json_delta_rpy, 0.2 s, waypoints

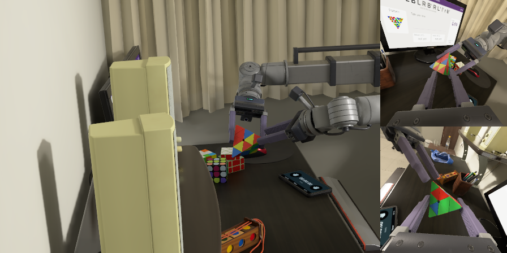R 691 -3 159, 16 83 -53, 98 -7 20, 69. L 649 49 188, 63 -66 -41, -56 -75 34, 32. Camera 888 1553 726, -3 -95 -32, -100 5 -5

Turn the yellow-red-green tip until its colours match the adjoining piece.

{"right": {"position": {"x": -2.3, "y": 0.7, "z": 3.0}, "rotation": {"roll": 0.7, "pitch": 0.3, "yaw": 0.0}, "grip": 0.80}, "left": {"position": {"x": 7.3, "y": -8.5, "z": -6.8}, "rotation": {"roll": 0.6, "pitch": 1.7, "yaw": 0.9}}}
